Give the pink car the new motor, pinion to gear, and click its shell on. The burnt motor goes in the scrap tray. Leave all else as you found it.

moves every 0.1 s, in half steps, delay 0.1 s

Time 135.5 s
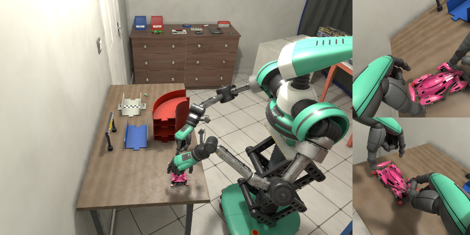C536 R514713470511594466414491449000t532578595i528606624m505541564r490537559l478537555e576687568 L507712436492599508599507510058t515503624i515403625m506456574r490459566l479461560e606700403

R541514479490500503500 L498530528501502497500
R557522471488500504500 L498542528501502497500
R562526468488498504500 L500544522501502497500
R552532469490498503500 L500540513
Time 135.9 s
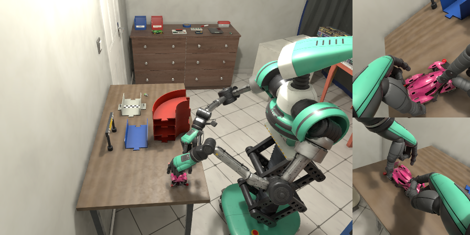C536 R523716465509591460415486450000t532578595i528606624m505541564r490537559l478537555e580691569 L506719440494599508599505509058t515503624i515403625m506456574r490459566l479461560e606701405

R532536475492500502500 L500532504
R515534481 L500524500
R505528488498500501500 L500518500
R502516495 L500510500
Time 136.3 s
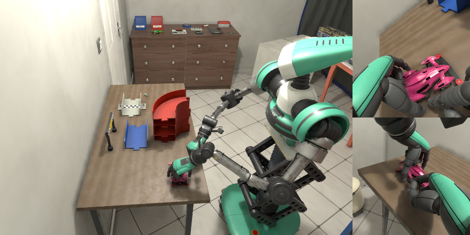C536 R529723460508590456415483450000t532578595i528606624m505541564r490537559l478537555e585696568 L507725442494599509600505509058t515503624i515403625m506456574r490459566l479461560e608703407

hold
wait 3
Lt500497500i500504500
Lt500491500i500510500
Lt500487500i500513500
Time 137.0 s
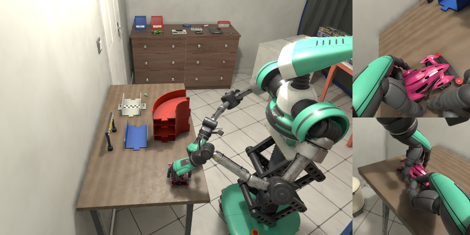C536 R529725459507589456415482450000t532578595i528606624m505541564r490537559l478537555e586697568 L506726442494599509600505509057t515503624i516404625m506456574r490459566l479461560e608703407

R500500500 Lt500488500i500513500
Lt500493500i500498500
Lt500488500i500514500m500500499r500500498l500500499
Lt501474497i502529496m500500497r500500497l500500497
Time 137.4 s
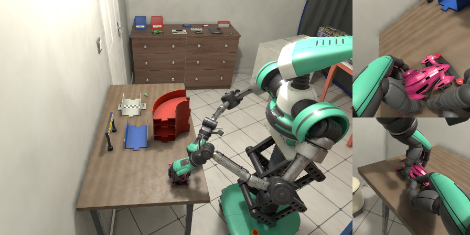C536 R529725460507589456415482450000t532578595i528606624m505541564r490537559l478537555e586697568 L506726442494599509600505509043t515493624i515413625m506456574r490459566l479461560e608703407

Lt503464493i504541491
Lm500500497r500500497l501500497
Lt503463492i504539490m500500497r500500497
Li502536491m500500497l501499498
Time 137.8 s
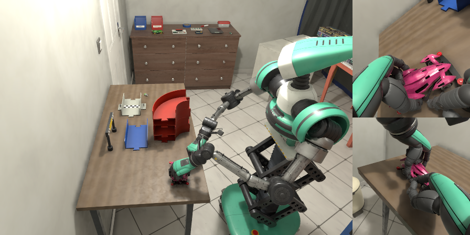C536 R529725459507589456415482450000t532578595i528606624m505541564r490537559l478537555e586697568 L506726442494599509600505509035t515487623i517419624m506456571r490460563l479461557e608703407

Lm500500497r500500497l500500498
hold
Lm500500497r500499497l500500498
hold
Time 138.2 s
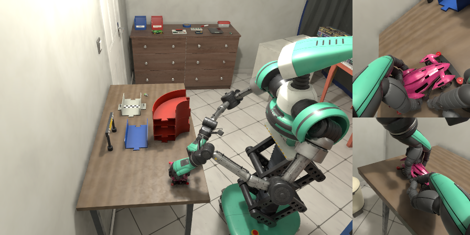C536 R529725459507589456415482450000t532578595i528606624m505541564r490537559l478537555e586697568 L506726442494599509600505509034t515487623i515419624m506456567r490460560l479461554e608703407

Lm500500497r500499498l500499498
R497500499499500498500
R494504496500500496500 Lm500499498r500499498
R492506493
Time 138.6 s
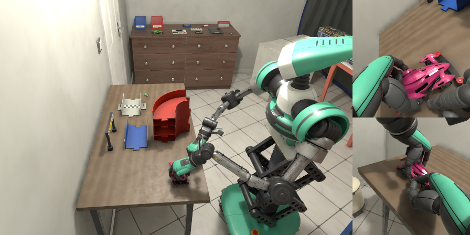C536 R528725459508589456415483450000t532578595i528606624m505541564r490537559l478537555e585697567 L507726442494599509600505509034t515487623i515419624m506456564r490459557l478459552e608703407

R494506492501498497500 Ll500499499
R496506496501500497500
R497510499
R501514502
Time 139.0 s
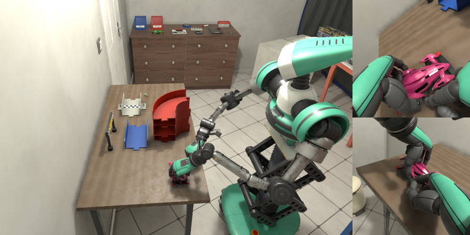C536 R527727458510589456415485450000t532578595i529606624m505541564r490537559l478537555e585697565 L506726442494599509600505509035t515487623i515419624m506455563r490458556l478459551e608703407

R501516502i500504497
R501518502i499504497 L500494500
R502518499i499504497 L500490500
R500518500i498503497 L500488500
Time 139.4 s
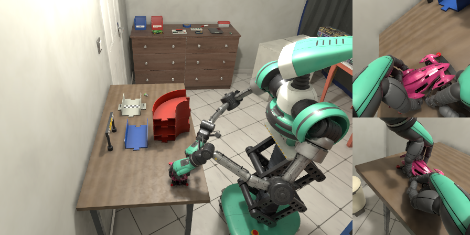C536 R527729458510589455415484450000t532578595i530608623m505541564r490537559l478537555e585698565 L507726442494599509599505509035t515487623i514419624m506455563r490458556l478459551e608703407

Ri497502497 L500488500
R499512503503500496500i496500497 L497490499
Ri495498498 L497490499
Ri495495500 L498492501
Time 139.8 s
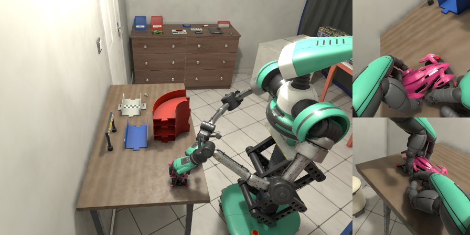C536 R527730458509589455415483450000t532578595i532614619m505541564r490537559l478537555e586698566 L507723442494599509600505509035t515487623i514419624m506455563r490458556l478459551e608703407

Ri494496502 L500496500
Ri494496503
Ri494495503
Ri494495503
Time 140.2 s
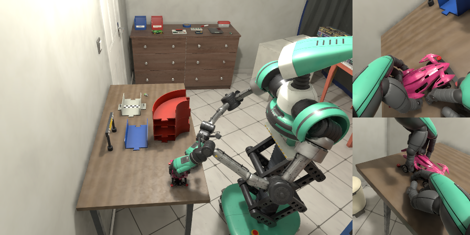C536 R527730458510589455415483450000t532578595i531614618m505541564r490537559l478537555e586698566 L507722442494599509600505509035t515487623i514419624m506455563r490458556l478459551e607703407

R498508501i494494503 L497490499t501471495i504531495r499499499
R498504501 L497472499500500496500t501475496i504527496
R499502503i494493503 L480464497501500493500t501477497i503525497
R499502503i495494503 L450466494500500491500t501479498i501523497
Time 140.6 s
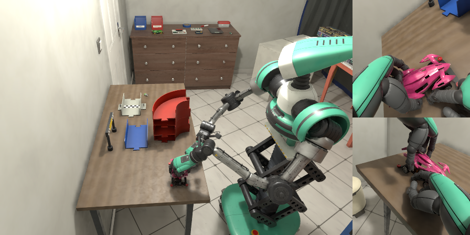C536 R527729458509589455415483450000t532578595i529613619m505541564r490537559l478537555e586698566 L507719442495600509600504509036t515488623i516418624m506455563r490457556l478458551e606702407

R498502501i496494503 L422476492499500489500t501481498i500522497
R498502501i497494503 L406488492501500488500t501482499i500521498
R500502500i498495502 L406502492501502488500i501520498e424426532
R501502502i498495502 L412514491500502491500t502482499i502519498e433420527
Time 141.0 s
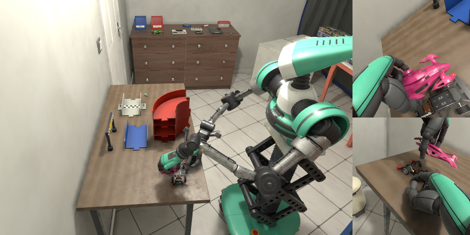C536 R527728458510589455415484450000t532578595i526610621m505541564r490537559l478537555e586698566 L492715440504600509600495508037t514489624i515418625m506455563r490457555l478458551e591692412

R501502502i499495502 L435526491500500496500e453440526
R500500500 L468538494
R502500499i500496502 L489542496
R502500499 L499536498t501482499i500518499
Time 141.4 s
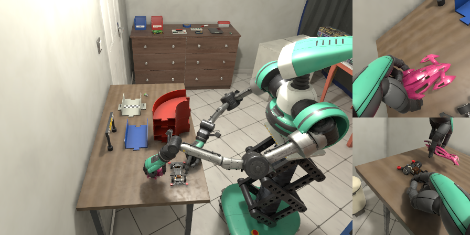C536 R527728458510589455415484450000t532578595i526609622m505541564r490537559l478537555e585697566 L479720439510599509599490507037t515489624i516418625m506455563r490457555l478458551e581679418

R502496499i501497501 L500526500
R500490500 L500518500
R503482505i501497501 L500512500t502483499i502519498
R508476512501500502500i501502499
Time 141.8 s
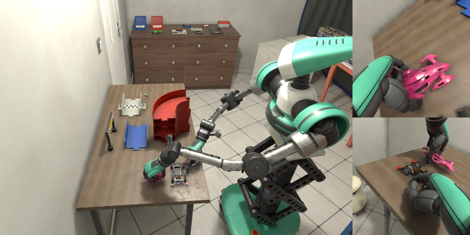C536 R527727458511589456415485450000t532578595i527606623m505541564r490537559l478537555e585697565 L478726439509599509599490507038t515489624i514417625m506455563r490457555l478458551e581681419

R513474516500500504500i501504498
R512476519
R509482513499500503500i501502499 Lt500491500i500509500
Lt499500500i499500500
